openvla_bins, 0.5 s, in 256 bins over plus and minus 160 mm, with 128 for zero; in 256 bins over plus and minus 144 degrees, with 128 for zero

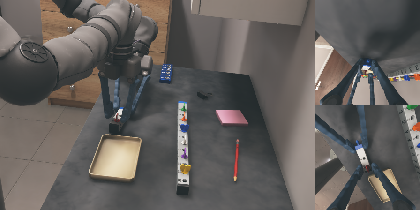R -104 23 943, -8 88 46, 92 24 -30, 28. L -93 9 1024, -20 94 -28, 98 16 -14, 24. Camera 525, 8 -88 -47

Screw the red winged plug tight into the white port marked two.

128 128 128 125 166 148 0 128 128 128 128 128 128 0
